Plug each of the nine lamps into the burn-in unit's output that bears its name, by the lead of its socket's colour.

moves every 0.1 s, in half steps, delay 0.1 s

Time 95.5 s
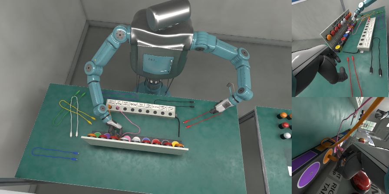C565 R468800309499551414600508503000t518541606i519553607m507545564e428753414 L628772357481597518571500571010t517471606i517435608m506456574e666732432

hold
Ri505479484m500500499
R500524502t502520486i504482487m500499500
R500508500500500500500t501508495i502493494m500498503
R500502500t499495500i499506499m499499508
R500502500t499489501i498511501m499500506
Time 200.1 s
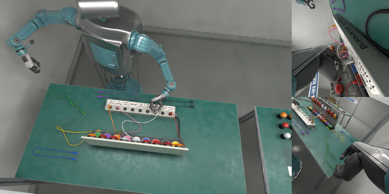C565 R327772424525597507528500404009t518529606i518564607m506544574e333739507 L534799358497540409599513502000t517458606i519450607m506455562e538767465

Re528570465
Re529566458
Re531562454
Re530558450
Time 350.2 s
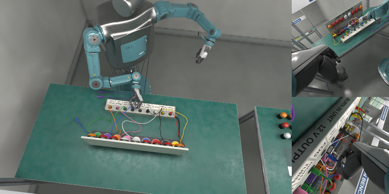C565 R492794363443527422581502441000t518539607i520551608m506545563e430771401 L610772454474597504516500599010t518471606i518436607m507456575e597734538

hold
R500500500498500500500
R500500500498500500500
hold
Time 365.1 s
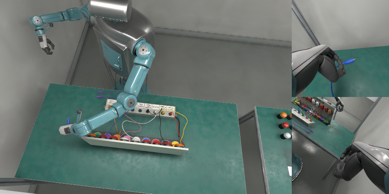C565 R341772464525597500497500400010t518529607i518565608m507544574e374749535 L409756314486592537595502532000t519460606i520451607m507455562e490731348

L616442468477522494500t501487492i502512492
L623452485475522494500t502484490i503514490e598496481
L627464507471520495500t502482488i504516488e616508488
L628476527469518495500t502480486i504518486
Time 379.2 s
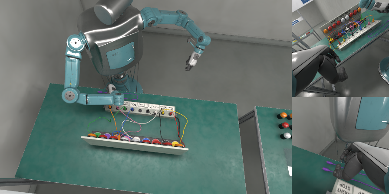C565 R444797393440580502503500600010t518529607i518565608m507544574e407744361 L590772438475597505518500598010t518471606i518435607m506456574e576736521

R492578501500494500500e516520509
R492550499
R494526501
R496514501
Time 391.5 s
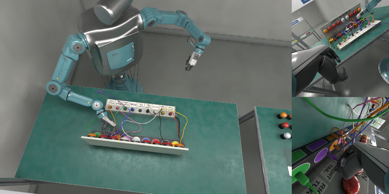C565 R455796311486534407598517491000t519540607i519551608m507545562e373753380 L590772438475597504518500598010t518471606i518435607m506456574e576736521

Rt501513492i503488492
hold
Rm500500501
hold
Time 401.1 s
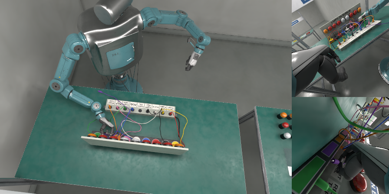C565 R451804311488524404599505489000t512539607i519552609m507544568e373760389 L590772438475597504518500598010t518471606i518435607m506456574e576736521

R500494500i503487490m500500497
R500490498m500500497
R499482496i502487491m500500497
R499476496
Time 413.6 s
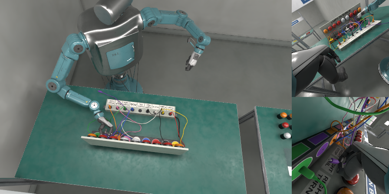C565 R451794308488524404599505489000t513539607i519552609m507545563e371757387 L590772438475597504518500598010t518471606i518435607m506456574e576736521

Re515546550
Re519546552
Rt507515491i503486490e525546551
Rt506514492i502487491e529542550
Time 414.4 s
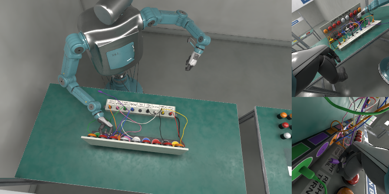C565 R451794309489524404599505489000t513539607i520552609m507545563e381773406 L590772438475597504518500598010t518471606i518435607m506456574e576736521

Re536524532
R500500500e529518526
hold
hold
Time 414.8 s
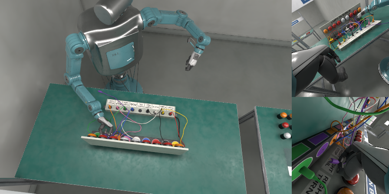C565 R451794309489524404599505489000t513539607i520552609m507545563e386776411 L590772438475597504518500598010t518471606i518435607m506456574e576736521

hold
hold
R500476502
R503450506502500500500
R508418511512496498500
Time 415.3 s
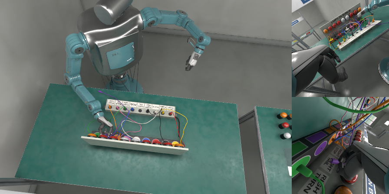C565 R451789309488524404599505489000t513539607i520552609m507545563e384776410 L590772438475597504518500598010t518471606i518435607m506456574e576736521

R517400519525490494500
R530402531539482493500t506515491i502486490e453440413
R543420548548476494500t507518489i503484488e470438410
R551440562552472497500t508520486i504482485e492446416
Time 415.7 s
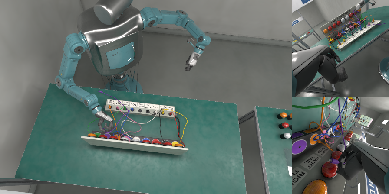C565 R457771316500547412600502501000t513539607i520551609m507545563e376765394 L589772438475597505518500598010t518471606i518435607m506456574e576736521

R557458571553470501500t508522484i504480483
R556470578550466506500t508524482i505478481
R550480579548462508500t509526480i506477479
R542486578547458512500
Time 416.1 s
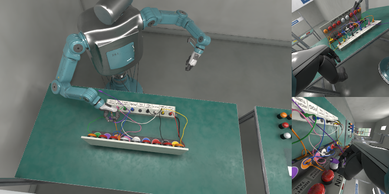C565 R469765332516575436597501525000t513539607i519551609m507545563e379757380 L590772438475597505518500598010t518471606i518435607m506456574e576736521

R535490575545454515500
R531494574541452517500
R529496576540452520500
R526498583537452524500
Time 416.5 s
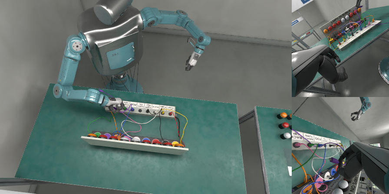C565 R476765349521592467583501555000t513539607i519551608m507545563e389752371 L590772438475597505518500598010t518471606i518435607m506456574e576736521

R521500590533454525500
R503504599524462522500e544508495
R475510604517472517500
R430518575510486509500t508525482i505478481
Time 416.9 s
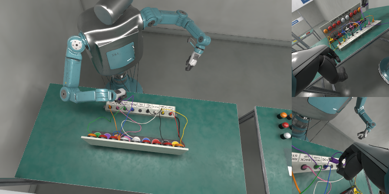C565 R476766370512599489565501576000t513539607i519551608m507545563e398753369 L590772438475597505518500598010t518471606i518435607m506456574e576736521

R390524533505496503500t508525481
R372528498t509526480i506477479
R370532477
R374536465500502500500e372450560
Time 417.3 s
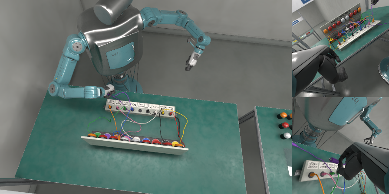C565 R451771373511599491563500577000t513540607i519551609m507545563e372749378 L589772438475597504518500598010t518471606i518435607m506456574e576736521

R378538460498506498500
R392536460495512497500
R410532463493518495500e434470568
R417534463491524493500e459510580
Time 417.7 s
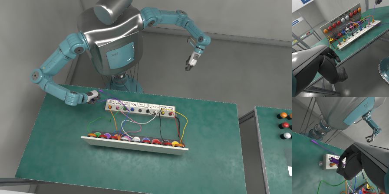C565 R429778365514598488569499572000t513540607i519551609m507545563e352739392 L589772438475597504518500598010t518471606i518435607m506456574e576736521

R408544461488534492500e473538602
R399554465486542490500
R398568473484546491500
R407582488483546493500
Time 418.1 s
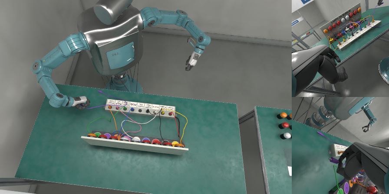C565 R409789357516595475586499551000t513540607i519551609m507545563e348747414 L589772438475597504518500598010t518471606i518435607m506456574e576736521

R426598508483542495500
R442608528487534496500
R456602538492524499500
R466586536494514501500
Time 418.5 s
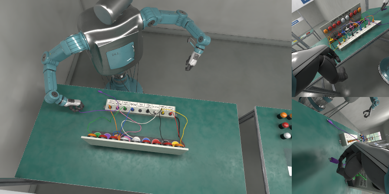C565 R396809360512592462596500529000t513540607i519551609m507545563e353755436 L590772438475597504518500598010t518471606i518435607m506456574e576736521

R474562529
R481542521t508524482i505479481m500500499
R492520512t507521486i504482485
Rt507517489i504485488
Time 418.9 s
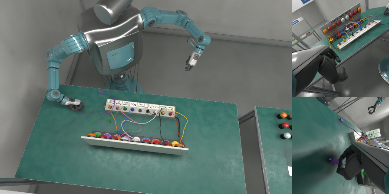C565 R392819365511591460596500526000t513539607i519551609m507545562e356757442 L590772438475597504518500598010t518471606i518435607m506456574e576736521

R500500500t506514492i503488491
hold
hold
Rt506510494i502492493m500500502
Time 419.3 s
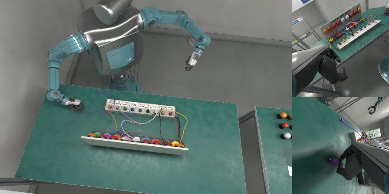C565 R391819365510591461596500526000t513539607i519551609m507545562e356757442 L590772438475597504518500598010t518471606i518435607m506456574e576736521

Rt505498498i500505498m500499505
Rt504486500i498518499m500497508
Rt502484499i497521500m500499509
Rt500484501m500500507
Ri499507500
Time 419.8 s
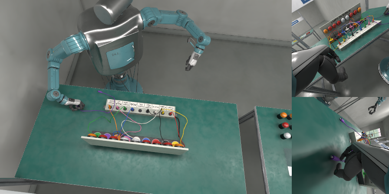C565 R391819365510591461596500527018t516524606i517571608m507543572e356757442 L590772438475597504518500598010t518471606i518435607m506456574e576736521

Rt501496500
hold
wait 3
R500498500
R500496500
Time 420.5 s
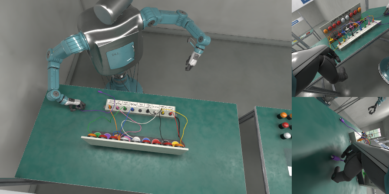C565 R392819365510591461596500526023t517521606i516573608m507544574e356757442 L590772438475597504518500598010t518471606i518435607m506456574e576736521

R500496500
R500496500
R500494500
R500492500
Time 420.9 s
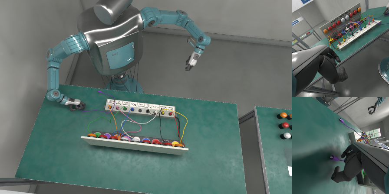C565 R392818365510591461596500526023t517521606i516573608m507544574e356756442 L590772438475597504518500598010t518471606i518435607m506456574e576736521

R500490500
R500484500
R500478500
R500468500
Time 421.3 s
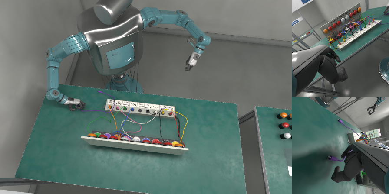C565 R392815365510591461596500526023t517521606i516573608m507544574e355755442 L590772438475597504518500598010t518471606i518435607m506456574e576736521

R500460500
R500458500
R500464500
R500476500
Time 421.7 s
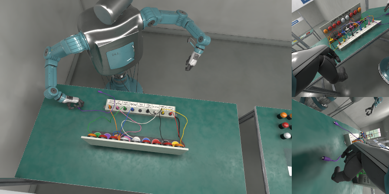C565 R392807365510591461596501526023t517521606i516573608m507544574e353753443 L590772438475597504518500598010t518471606i518435607m506456574e576736521

hold
hold
hold
R511498492506498501500t500504500i501496500
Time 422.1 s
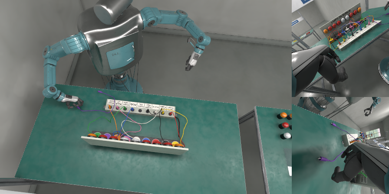C565 R392805365510591461596500526023t517521606i516573608m507544574e352752443 L590772438475597504518500598010t518471606i518435607m506456574e576736521

R522496486513494504500t500505500i501495500
R526496483526484508500
R522498486541476513500t500503500i500495500
R520498486550472520500i500496500
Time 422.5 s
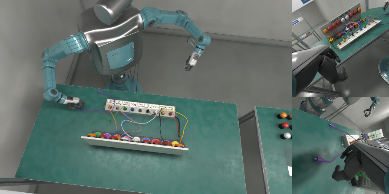C565 R396805363509596474594500534016t517525606i517568608m507544574e349750427 L590772438475597504518500598010t518471606i518435607m506456574e576736521

R520500486551470524500t500502500
R518500489549470526500t500502500
R514502489545472527500t500501500
R513508492543474527500t500504499i501494498m500500499
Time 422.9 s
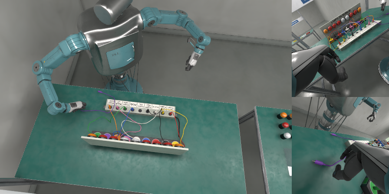C565 R399805362493599510585500553011t517528606i517565608m507544574e352744398 L590772438475597505518500598010t518471606i518435607m506456574e576736521

R513514494542472529500t500502500i500499500m500500501
R513516496538472532500t501504499i501496499m499500500e580532423
R511518496534474531500t500500501i499503501m500500501e576520434
R506518499524480524500e559510451
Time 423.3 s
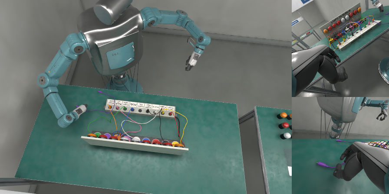C565 R400807362468588534573500568007t517531606i518562607m506543574e367749382 L590772438475597505518500598010t518471606i518435607m506456574e576736521

R500516500515486516500e538504471
R498512502508492509500t500499500i500501500e520502484
R500508502e509498490
R500504500500500502500e503496495
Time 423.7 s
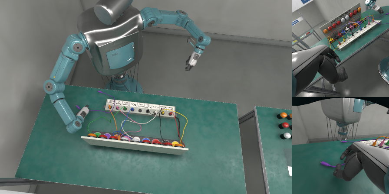C565 R399810362456580540567500575009t517530607i518565608m507544574e373750378 L590772438475597505518500598010t518471606i518435607m506456574e576736521

R500502500
R500500500500500500500
hold
hold
R491518506492502491500e477490508
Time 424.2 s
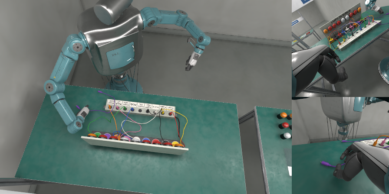C565 R399810362455580540567500575009t517530606i518565607m507544574e373749377 L590772438475597505518500598010t518471606i518435607m506456574e576736521

R480534514485502484500e458480515
R475538519488502488500e465484518
R479532518
R486526515500500498500
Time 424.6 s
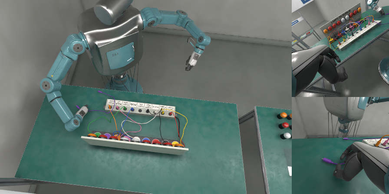C565 R396817364462586535568500574009t517530606i518565607m507544574e367747380 L589772438475597504518500598010t518471606i518435607m506456574e576736521

R490522510
R493518505
R496516503
hold
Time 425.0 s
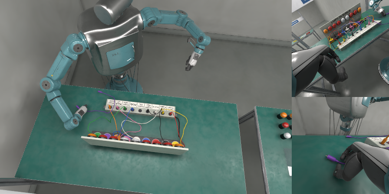C565 R394820366462586535567500574009t518530606i518565607m507544574e367748381 L590772438475597504518500598010t518471606i518435607m506456574e576736521

R498510502
hold
Ri499500501
Rt499499502
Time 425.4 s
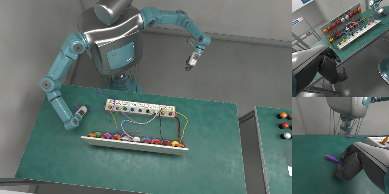C565 R394821366462586534567500574009t518530605i518565607m507544574e367748381 L590772438475597504518500598010t518471606i518435607m506456574e576736521

Rt499504501i500496501
hold
Ri500496501
Ri500496501
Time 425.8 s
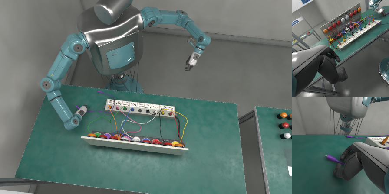C565 R394820366462586534567500574005t519532606i518562607m507544574e367748381 L590772438475597504518500598010t518471606i518435607m506456574e576736521

Ri500496501
Rt499502500i500496500
Rt499503500i500496500
Ri500496501
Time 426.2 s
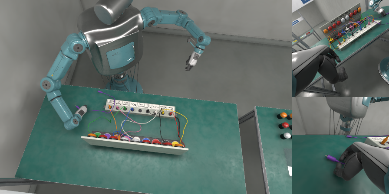C565 R394821366462586535567500574001t519534606i518558607m507544574e367748381 L590772438475597504518500598010t518471606i518435607m506456574e576736521

Rt499503501i500496501
Rt499503501i500496501
Ri500496501
Rt499503500i501496500
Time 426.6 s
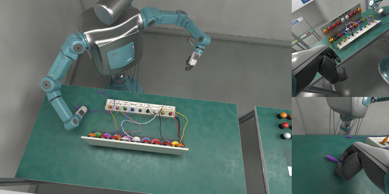C565 R394821366462586534567500574000t519537606i519553607m507544574e367748381 L590772438475597504518500598010t518471606i518435607m506456574e576736521

Ri501496500
Rt499502498i500497498
Rt500510494i502490494m500500498
Rt499507496i501493496m500500497
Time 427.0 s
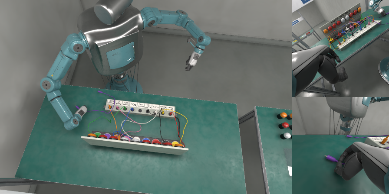C565 R394821366462586535567500574000t519538605i519552606m507544574e367748381 L590772438475597504518500598010t518471606i518435607m506456574e576736521

Rt499505499i501496499m500500497
Rt499502500i500498500
hold
hold
